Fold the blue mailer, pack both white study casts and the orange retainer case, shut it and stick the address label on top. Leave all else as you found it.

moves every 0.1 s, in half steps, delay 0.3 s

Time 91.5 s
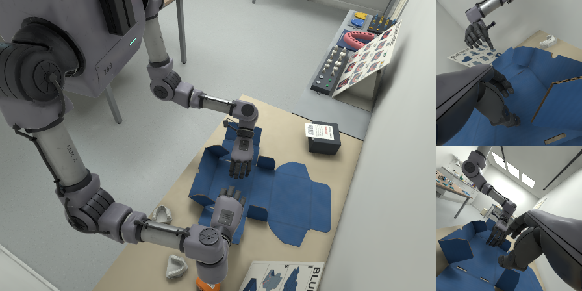C552 R510694341514582556522442579046t515518624i523579625m505580625r487577622l466578609e424662320 L520723390494595470518531593047t510495625i522433625m505433625r487432621l467431610e455666444

R557530513478494511500t500504500l501496500 L587480541510508511500t502492500
R551532515478496511500t500505500i500495500m500495500r500495500l501495500 L589494541511508513500t501490500i500501500m500501500
R543536516479496513500t500504500i500495500m500495500 L587504541511508513500t501489500
R543536516481496512500t500504500i500495500m500495500r500495500l501495500 L579502537509506510500t500488500
R542534514481496512500t500504500i500496500m500495500r500497500 L549500522506502504500t500494500
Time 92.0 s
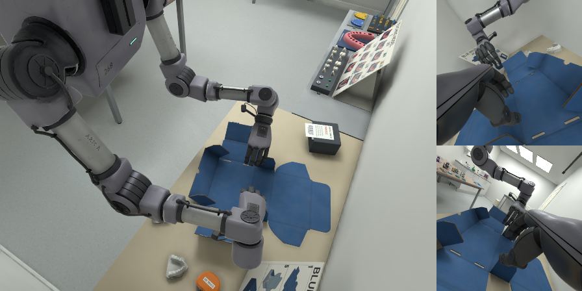C552 R524702344502591541522460589038t515521624i523573625m505575625r487572622l466573609e446659331 L534710397486596476521527594039t515487624i522433625m505433625r487433621l467432610e468663446

R533530512485498511500t500507498i500496499m500498499 L515502508503500501500t500495500
R518520509490498507500t499500500i500499500m500499500r500499500 Lt500497500i500502500m500501500
R507510502t500501500i500499500 Lt500499500i500499500m500499500
R502504499496500501500t501510498i500494499m500497500 Lt500499500i500499500m500499500
R500502500498500501500t500499500i500501500m500500501 Lt500499500i500499500m500499500
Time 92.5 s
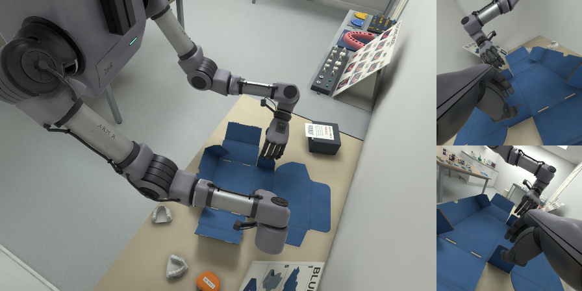C552 R533710347490596527522476594024t515528624i522566625m505568625r487567622l468568609e463651338 L547711403479596481522523595026t515475624i522434625m505434625r487433621l468432610e488656447

Rt500498500i500501500m500499500
hold
R501508502498500501500r500499500l500499500 L499508498504500501500t500498500i500501500m500502500r500502500l500502500
R505534509489502506500t500506499i500498499m500498499 L504534499513502502500t500495499i500503499m500501500
R509554514482502510500t500500501i500499500m500498500r500498500l500498500 L506554498521504501500t500499500i500501500r500500501l500501500
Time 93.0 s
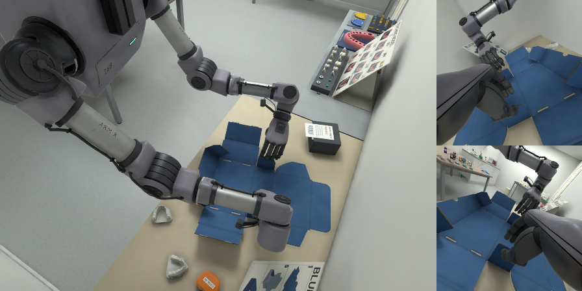C552 R533711347489596525522478595023t515529624i522566625m505567625r487567622l468568609e465649339 L547711403480596481522523595025t515473624i522433625m505433625r487433621l468432610e488656447

R509554516482500510500t500504499i500498500m500499500 L508554498521504501500t500498500i500501500r500501500l500501500
R507538510487500506500t500497501i500503501m500501501 L503538497517502501500t501491498i500505499m500503499r500503500l501503500
R503520501493500504500t500502500i500499500m500498500r500497500l501497500 L502522499t500499500i500501500m500502500r500503500
R499506498t500502500i500496500m500495500r500495500l501495500 Lt500498500i500504500m500504500r500505500l501505500
R499500496t500504500i500496500 L500500500t499500501m500504501
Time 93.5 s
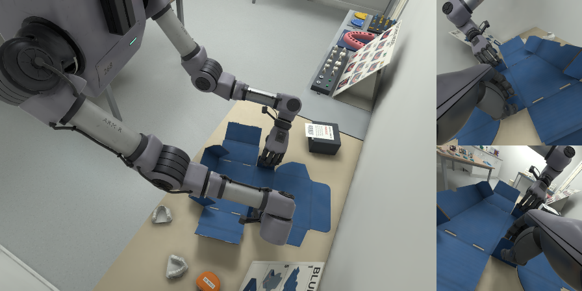C552 R535721350483597515523489597020t515530624i522565625m505565625r488565622l468566609e470645341 L548720403477597494524511597021t515470624i522435625m505434625r488434622l468434610e492653442

R499500496t500504500i500496500m500495500r500495500l501495500 L499500498i500504500m500504500r500505500l501505500
R498500494i500496500m500495500 Lt500497500i500504500m500505500r500504500
R498500494t500503500i500496500m500495500r500495500l501495500 Lt500496500i500504500m500505500r500505500l501505500
R498502494t500503500i500496500m500495500r501494500l501495500 L499500498i500504500m500505500r500506500l501506500
R499502496t500504500i500496500m500495500l501495500 Lt500497500i500505500m500505500r500505500l501506500
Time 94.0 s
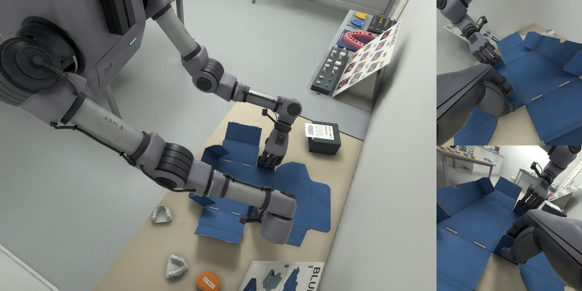C552 R535722349482597513524491597012t515534624i522561625m505560625r488559622l469560609e473643341 L548722403478597497524508597011t515466624i522440625m505440625r488441622l469440610e493651440

Rt500504500i500496500m500495500r500495500l501495500 Lt500496500i500505500m500505500r500505500
Rt500504500i500496500m500496500 Lt500498500i500505500m500505500
Rt500499500i500495500m500499500r500499499 Lt501486495i500506497m500503498r500503499l501503500
Rt500505498i500497499m500498499r500498499 Lt504469485i499514493m500506496r500505498
Rt502523491i499491496m500494497r500496498l501497500 Lt507458474i498520488m500510493r501507497
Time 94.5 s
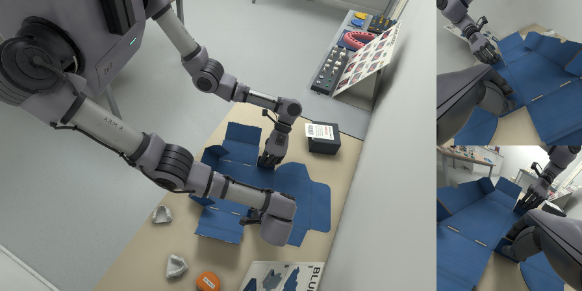C552 R534722348482597513524491597002t515537624i521555625m505553626r489553622l471553609e473643340 L548722402478597497524508597001t515463625i521447625m505447626r489447622l471447610e493651439

Rt505538480i499484491m500490494r500495498 Ll500502499
Rt507543474i498480489m500487493r500494497l500496499 Li498521489m500512494r501508496l501506498
Rt507541475l501495498
R496498501498502492500m500487493r501493497l501494498 L496498501498498492500t507461476l500506498
R488496502494504481500l500494498 L489496504496498480500l500506498
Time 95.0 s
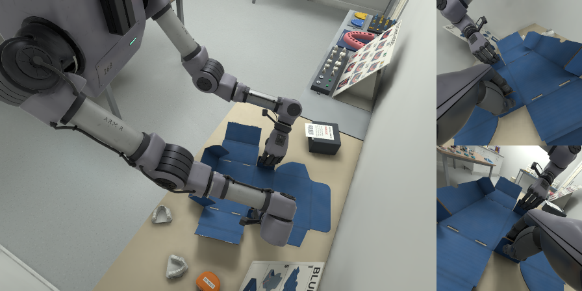C552 R534722348482598513523491597000t514540624i521552624m505552625r489552622l471552610e473643340 L548722402478597497524508597000t515459623i521448624m505448625r489448622l471448610e493651439

R477496505491504471500l500495498 L479496507493496471500
R475496506491504465500 L475496506493494465500
R479496507490506461500 L478496505492494461500
R477498505490506461500 L477498505491496459500
R475500506488506462500 L475500508492496461500
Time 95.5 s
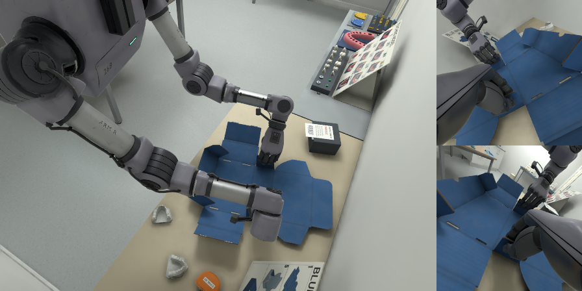C552 R533721348494599510523492597000t514540624i521551624m505552625r489552622l471552610e462652345 L546721403489599494525508596000t515460623i521448625m505448625r489448622l471448610e485657442

R477502505489506459500 L477502505491494459500
R475506506491504459500 L477506505491494459500
R477508505493504458500 L477510505491494459500
R479510507493506460500 L478510505489496459500
R479510507492506461500 L480510504490496461500
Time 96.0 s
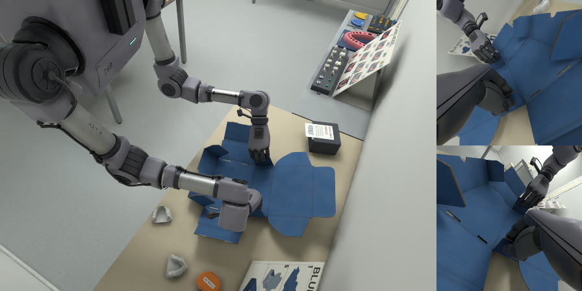C552 R528721349531595499524493597000t514540624i521551624m505552625r489552622l471553610e440662355 L541721404527595487525506597000t514460623i521449624m505448625r489448622l471448610e462665447

R481510506491504465500 L482510504491496465500
R487506504495504477500t509541475i499482490r501491496l500493498 L488506502495496477500
R496504501498504488500 L494504502496498489500
R500502500i499482491l500493498
L500502500497498499500
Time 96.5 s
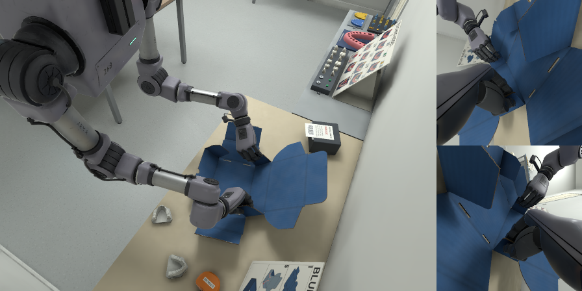C552 R523722351559580491523493597000t514540624i521551624m505552625r489553622l471553610e422665361 L537722405556581482525505597000t514460623i521449624m505448625r489448622l471448610e443666451

Ri499483491l500493498
Rl500493498 Lt508460476i498519490l500507498
Rt509541475l500493498 Ll500507498
R498504501t509538478i499485492m500488493l500493498 L498502501t508463479i499517491m500511494l500507498
R489512504504502499500t508533483i499488494m500489494r501492496l500493498 L487512504499498498500t507468484i499514493m500509495r501508496l500507498
R477522507t507529486i499490496m500491495r501493497l500493498 L477522505502498499500t506472487i499512495m500508496r501507497l500506498
R467532509504500505500t507527488i499492497m500492496l500493498 L467530509502498506500t506474489i499510496m500507497l500506498
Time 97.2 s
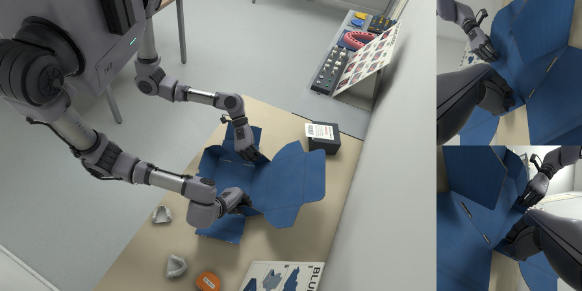C552 R523722351561579490524493597000t514540624i521551624m505552625r489553622l471553610e419665362 L537722405558579481525504597000t514460623i521449624m505448625r489448622l471448610e440666451

R465542509504500513500t507525489i499494497r500495498l500494498 L465540509502498512500t506475489i499508496m500505497r500505498l500505498
R469548508506500517500t504524490i499492496m500493497r500496498l501496499 L470546510504498518500t507476490i499507497m500504498l499504499
R477546505506502517500t504523490m500494497 L477544507504500518500t507477490i500506497l499504499
R487530500504502513500t504522491 L489528504502500512500t507478491l499504499
R494516500502502508500t505521492i499492497r500496498 Lt505485495i500505498m500503499r500503498l500503499
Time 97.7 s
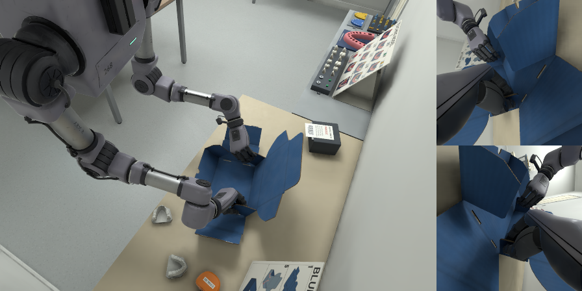C552 R518727352559580492523493597000t513538624i521551624m505551625r489552622l471553610e416665362 L531727407556581483525503597000t513462624i521450624m505449624r489448622l471448610e437666451

Lt501496499i500502500m500501500r500501500l500501500
Rt506520492r500497499 L497506505t499501500i500501500m500500499r500499500l500499500
R497508497 Li500500499m500499500
Lt500501499i500500499r500499500l500498500
L499504503501498502500t500501500i500499500m500499500r500499500
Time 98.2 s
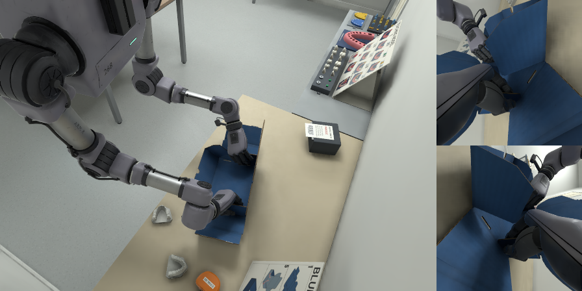C552 R516731353554584492524493597000t512539624i521551624m505552625r489553622l471553610e417665362 L529731407552584484525503597000t514462624i521448625m505447625r489447622l471447610e438666451

L497496503t501502500i500498500m500498500r500498500l500498500
L490474503t501506500i501494500m500494499r499494500l499496499
L481452506t501504501i500496500m500496500r500495499l500498499
L464442512497500503500t501506500i501493500m500494500r499493499l499493499
L449442517494500506500t501502501i500496501m500497501r500496500l499495499
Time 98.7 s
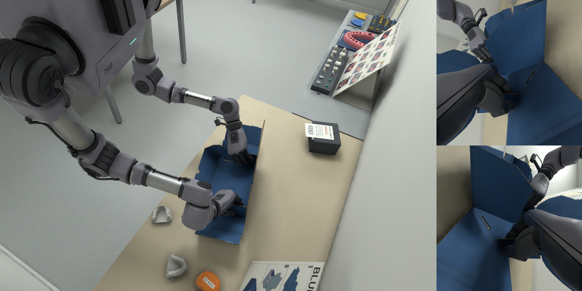C552 R516731353554584493524493597000t512539624i521551624m505552625r489553622l471553610e417665362 L529730407551585485524503597003t513464624i521446625m505445625r488444622l470444610e438666451

L434448523492500509500t501504500i501494501m500494501r500495500l499494499
L424454526490500509500t501501500i500497500m500498500r500499500l499495499
L416462527490502509500t500504500i500495500m500495500r500496500l499495500
L413468530490502509500t500501500i500499500m500499500r500499500l500500501
L418484526490502509500t500504500i500496500m500496500r500496500l500499501
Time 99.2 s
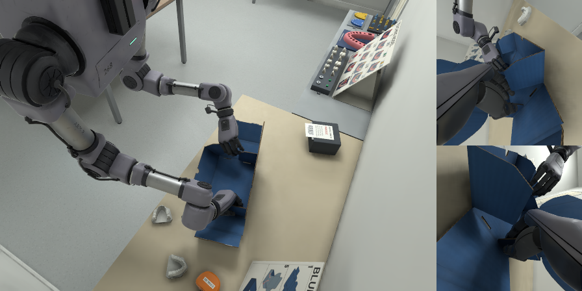C552 R516730353554584493524493597000t513539624i521551625m505552625r489552622l471551610e417665362 L517716411547586481524508597018t515470625i522437625m505437625r488436622l468435609e426664455

L431500522492500509500t500506500i501494500m500494500r499494500l499496500
L454506513
L477504507
Rt507520492l499498499
L498500501
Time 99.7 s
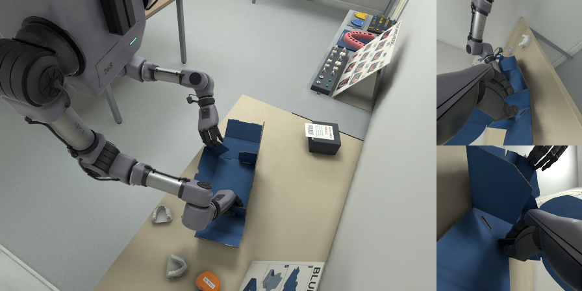C552 R516730353554584493524493597000t513539624i521551625m505552625r489552622l471551610e417665362 L497711417541588475523517596029t515476625i522431625m505431625r487430622l467430609e410658467

hold
Rl499498500 L497500499498500501500
Rl499499500
Rl499498499
Rt506520492l499497499
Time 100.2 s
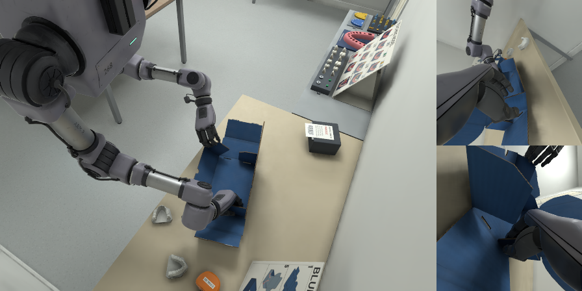C552 R516730353554584493524493597000t513539624i521551625m505552625r489552622l471551609e417665362 L496712418540588475523517596034t515478625i523429625m505429625r487428622l467428609e408656469

Rl499498499 Lt500498500l500501500
Ri499491496l499499500 L501506497t500497500r500502500l500502500
L506514494t501492499i500503500m500502500r500504500l501503500
L511518488t500498500i500501500r500502500l500502500
Rl499498499 L513520487t500498500m500501500r500503500l501503500
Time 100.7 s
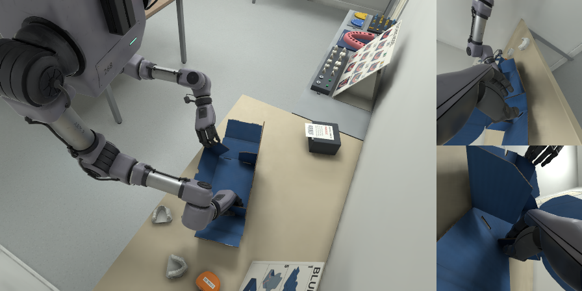C552 R516730353554584493524493597000t513539624i521551625m505552625r489552622l471551609e417665362 L496712417540588474523518596033t515477625i523429625m505429625r487428622l467428609e408656469

Rl499497499 L511520488t501488497i500506499m500504499r500503500l501503500
Rl499498499 L511522488502500499500t500499500i500502500m500502500r500502500l500501500
Rl499499500 L509516489t500498500i500504500m500505500r500504500l501503500
L504510494t499501502i500503501m500504501r500505500l501504500
Rl499499500 Lm500505500
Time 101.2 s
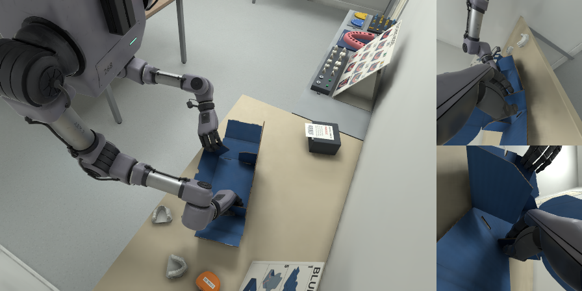C552 R516731353554584493524493597000t513539624i521551624m505552625r489552622l471552609e417665362 L499716415540588474523518596020t515468623i522433625m505432625r487433622l468432609e411658465

Rl499498499 Lt500497500i500505500m500505500r500505500l501504500
Rr500498499l499498499 Lt500495500i499506500m500506500r500505500l501504500
Rl499498499 Lt500495500i499506500m500505500r500505500l501504500
Rl499499500 Lt500495500i499506500m500505500r500505500l501504500
Rl499500500 Lt500495500i499506500m500506500r500505500l501504500
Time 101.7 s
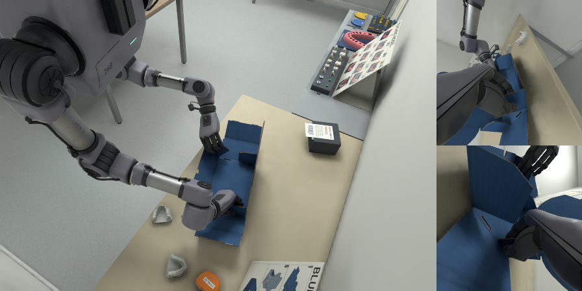C552 R516731353554584493524493597000t513539624i521551624m505552625r489552622l471552609e417665362 L500718414541588475524517596014t515467625i522438626m505439625r488439622l469437609e412659463

Lt500494500i499507500m500505500r500505500l501504500
Rl499499500 Lt500499500m500505500r500501500l501505500
Lt502481492i499509495m500504497r500504498l501507500
Lt505466482i499516491m500507495r500506497
Rl499498499 Lt507456472i498521487m500510493r501507497
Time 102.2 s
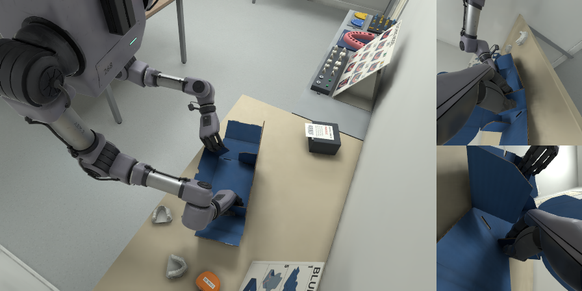C552 R516731353554584493524493597000t513539624i521551624m505552625r489552622l471553609e417665362 L500718414541588475524517596001t515462626i521447626m505446626r489446622l470444609e412659463

Lt507459474r500506498
Li498524487m500512494
Rr500499500l499500500 L505504496501502510500t507461476l500502500
L513510496504504524500r501507497
L522512497507506534500
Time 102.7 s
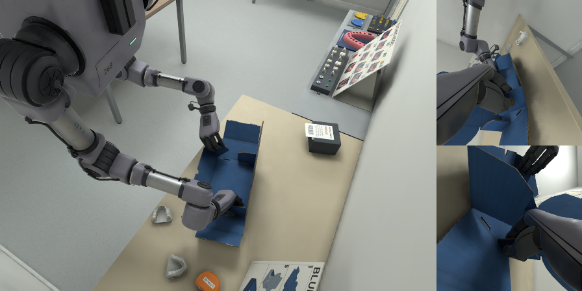C552 R516731353554584493524493597000t513539624i521551624m505552625r489552622l471553609e417665362 L500718414541588475524517596000t515458623i521447625m505447625r489447622l471449610e412659463

Rr500497499l499499500 L524514496508506537500
L524510496510506537500
L522508495510506537500l500502499
L522510495510506537500
L522510495510506537500
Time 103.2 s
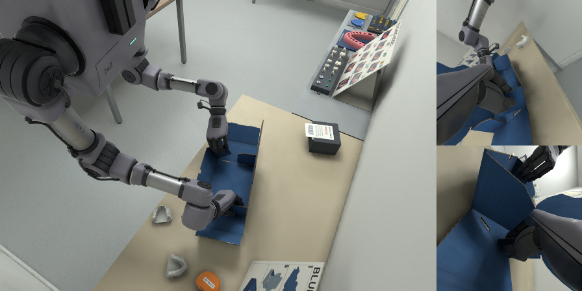C552 R516731353554584493524493597000t513539624i521551624m505552625r489553622l470554610e417665362 L503720413518596477524518595000t515458624i521447625m505447625r489448621l471449610e424663462

L522512495510506537500m500511494r500505498l499503499
L521512493510506537500l499502499
L523514493508506531500l499502499
L527518493506504525500t506461476l498501500
L523518495505502515500l498500500
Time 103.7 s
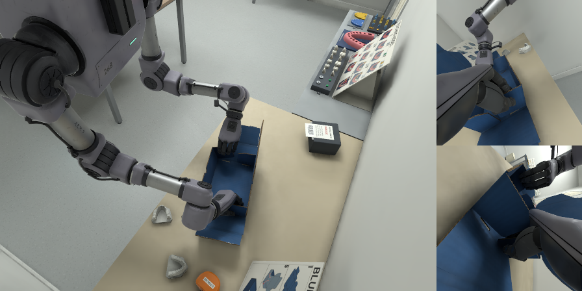C552 R516731353554584493524493597000t513539624i521551624m505552625r489553622l470554610e417665362 L508721412487598485523518596000t515458623i521446625m505448625r489449621l472451609e444666458

L516516497502502508500l498500500
R494510502499500496500 L506514498501500504500l498502499
R494512502497500490500 Ll498502499
R493512504495500485500 Lr500506497l498502499
R492514502493500483500t505519492i499490495l500498499 Ll498502499
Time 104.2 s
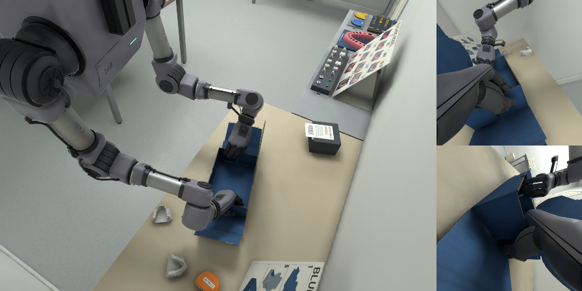C552 R516730353554584492524493597000t513539624i521552624m505552625r489552622l471553610e417665362 L513723411471595489524518595000t515458623i521446625m505447625r489448622l471450609e459666453

R493514504493500483500 Ll498501500
R493514504493500483500 Ll498501500
R496516508498500488500t505519493l500501500 Ll498501500
R497516511502500493500 Lt505462477l498502499
R497516509503500497500t504519493i499492497m500494498r500497499 Ll498502499
